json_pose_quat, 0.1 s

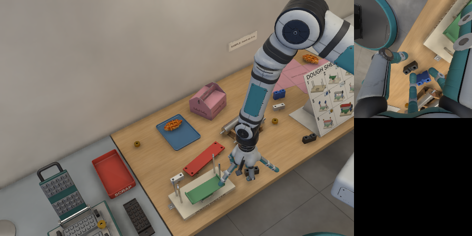R 480 107 857, 0 1 -100, 83 -56 -1, 58, tips 0 -31 147, 112 -36 129, 28 39 147, -19 26 147, -110 -35 132. Base. Camera 85 706 1846, 57 -45 -69, -71 -70 -13
{"arm": {"position": [0.480, 0.107, 0.857], "rotation": [0.003, -0.882, -0.470, 0.001], "gripper": 0.058, "thumb": [0.000, -0.031, 0.147], "index": [0.112, -0.036, 0.129], "middle": [0.028, 0.039, 0.147], "ring": [-0.019, 0.026, 0.147], "little": [-0.110, -0.035, 0.132]}, "base": [0.000, 0.000, 0.000]}

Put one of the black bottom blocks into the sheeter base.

{"arm": {"position": [0.480, 0.065, 0.844], "rotation": [0.002, -0.918, -0.397, 0.002], "gripper": 0.049, "thumb": [0.000, -0.030, 0.147], "index": [0.113, -0.036, 0.129], "middle": [0.021, 0.029, 0.147], "ring": [-0.018, 0.025, 0.147], "little": [-0.113, -0.036, 0.129]}}
